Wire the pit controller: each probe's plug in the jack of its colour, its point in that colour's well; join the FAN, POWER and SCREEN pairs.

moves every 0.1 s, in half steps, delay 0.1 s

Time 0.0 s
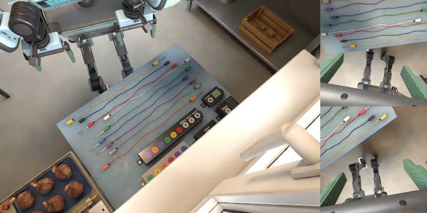C567 R412674364501600500405501468110e340650364 L484666386501600499405500468110e539644430

hold
B503498505
B511492517
B521485533
B531478548
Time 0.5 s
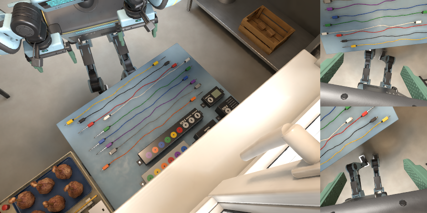C567 R416674360501600499407501463110e344650355 L486666385501600499407500463110e539644431

B538474559
B542471565
B543471566
B540473562
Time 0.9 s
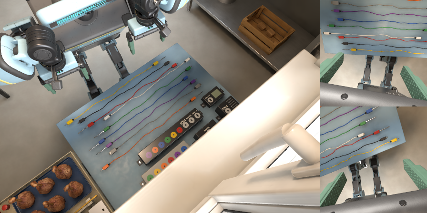C567 R432674339501600500416501446110e363650322 L496666378501600499416500446110e539644434

B534477553
B526482541
B516489526
hold
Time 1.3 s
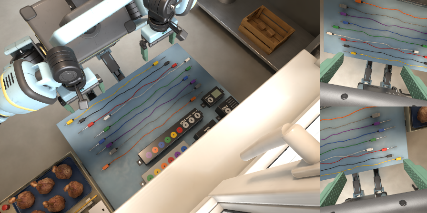C567 R446675328501600501423501436110e380650302 L505666374501600500424500435110e540644436

hold
hold
hold
hold
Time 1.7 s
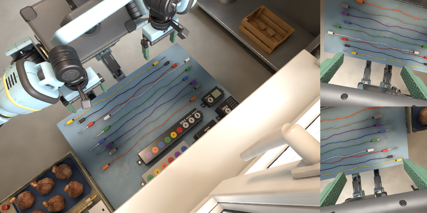C567 R445674329501600500423501436110e379650302 L505666375501600499424500435110e540644436

hold
hold
hold
R500496500e510510493 L500496500e504504493
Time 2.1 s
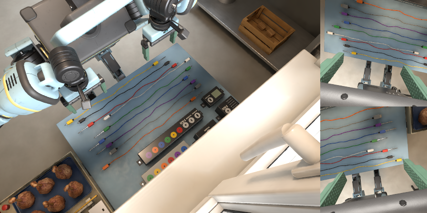C567 R445674329501600500423501436110e379650302 L505666375501600500424500435110e540644436

R499482501e525520483 L499482501e507506482
R500468500e528510486 L499466501e505492483
R500456500499500499500e516482496 L500456500499500499500e499472493
R499446501e504458507 L499446501e492456500
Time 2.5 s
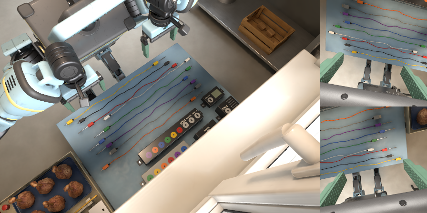C567 R445668329501600500423501436110e384651300 L505659375501600499424500435110e540641433

R500448503e500454508 L499448501e490454502
R501458501e499458507 L500458500e493458504
R501460499e497460506 L501462499e493460504
R500462500e497460506 L501462499e494462503
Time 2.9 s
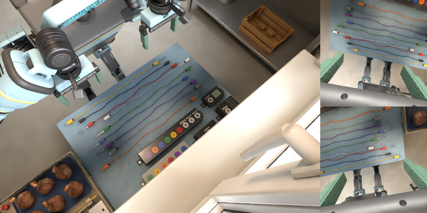C567 R445657329502600499424501436110e384641302 L504649375501600499424500435110e538632434

R500462500e497460506 L500460500e494462503
R500464500e497462506 L500462500e496462504
R501468499e497464503 L501468499e497464503
R500476497501500501500e496468501 L501478499501500501500e501468504
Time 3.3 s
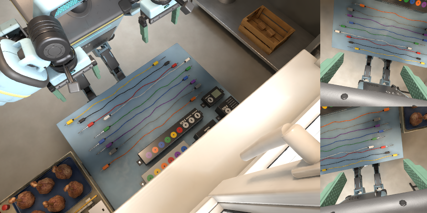C567 R445649329502600499424501436110e383632303 L504641375501600499424500435110e537623435

R500492497 L501492499
R501502499
L501502499
hold
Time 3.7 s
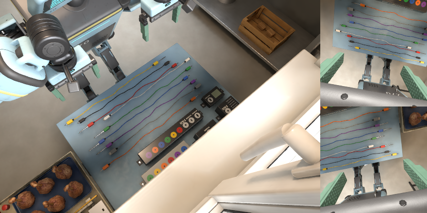C567 R446648328501600500424501436110e383631303 L505640375501600500424500435110e538622435

hold
L511516506496502496494
L527536510491502494482
L544554515489502492500
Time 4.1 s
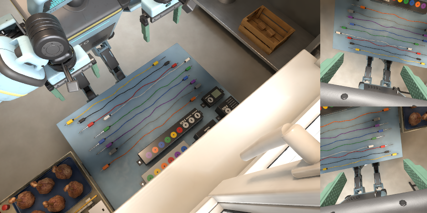C567 R445648329501600500424501436110e383631303 L509645376504600495423500436092e540624438

L555568518486502489483
L562580522481504487500
L567586523480504486486e538558582
L568586525480504486500
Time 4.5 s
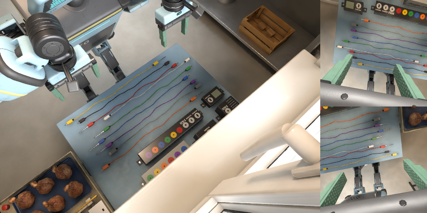C567 R445648329501600500424501436110e383631303 L521661380512598483421499438065e549636452

L568586525480504486486
L570588523481504485500
L570588523481504485486
L567586523480504486500
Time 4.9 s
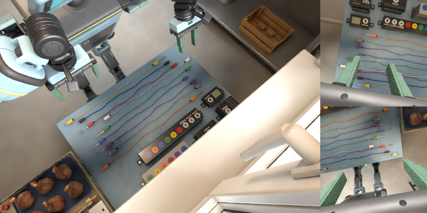C567 R445648329501600500424501436110e383631303 L538682386523591467419499441038e553651471

L567584523480504486489
L560576522481504487500
L551564519484502487495
L540548514487502490500
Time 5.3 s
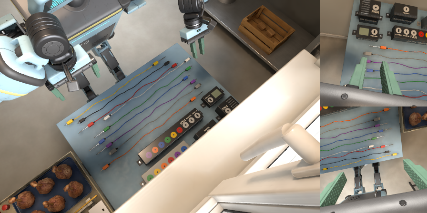C567 R446648329501600500424501436110e383631303 L549697390530585456418500443022e549663489

L527534510491502494500
L514518506
L504506501499500499500
hold
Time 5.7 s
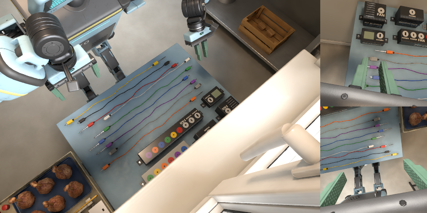C567 R445648329501600500424501436110e383631303 L553702392532582452417500444022e547665494

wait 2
R501500501
R501502504504502499500
R503504508507506496500
R504504513510508496500e493500499
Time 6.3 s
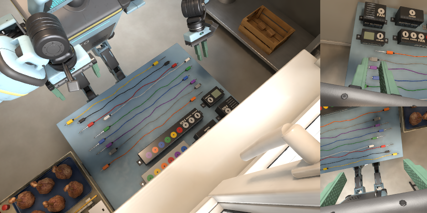C567 R446648329502600502423503436110e382631302 L553702392532582452417500444022e547665494

R507506518513508496500e490500499
R510506524517512494500e489504497
R512508528521514493500e487508496
R510506532524518493500e484508496
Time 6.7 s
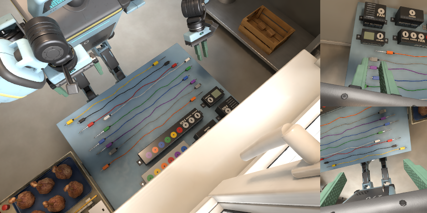C567 R448649334507599513418513444110e380632302 L553702392532582452417500444022e547665494

R512504537530520493500e483510495
R515498542534524494500e483510495
R516496544538528495500e480510495
R517492545542530497500e477512495
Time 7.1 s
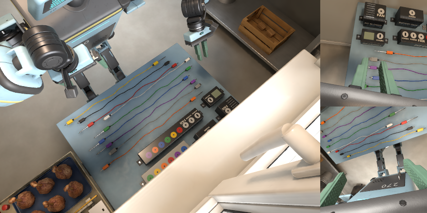C567 R450650342515593533411528463110e377634301 L553701392532582452417500444022e547665494

R519484546547532498500e476510496
R520476545551536499500e473512496
R522468544554538502500e470512496
R523462537559542505500e473516496
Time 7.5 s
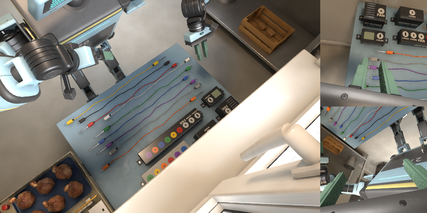C567 R455646352528576559406535499110e371636300 L553702392532582452417500444022e547665494

R524454529564544509500e470518496
R528448520568544513500e470518496
R531444508572544518500e472516497
R532442493577546519500e467518499
